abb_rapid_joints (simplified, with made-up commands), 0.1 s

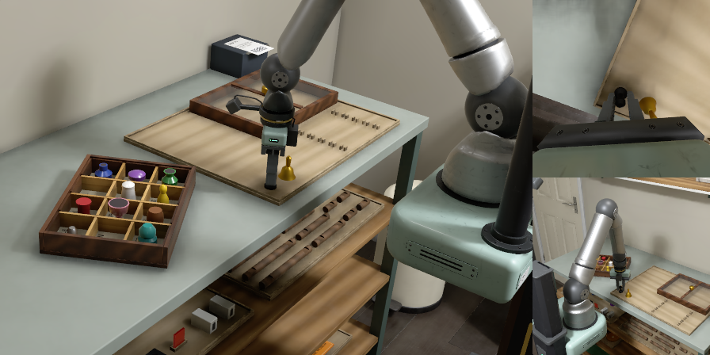R joints -3 33 15 125 -19 25 2, 431 108 35, -1 0 -100, 50 -86 -1, 21. Torso joints 525. Camera -344 1392 834, 46 -75 -47, -83 -56 8
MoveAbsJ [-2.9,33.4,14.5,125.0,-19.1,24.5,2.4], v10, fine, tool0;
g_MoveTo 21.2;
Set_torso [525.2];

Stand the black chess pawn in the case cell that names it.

g_MoveTo 0.3;
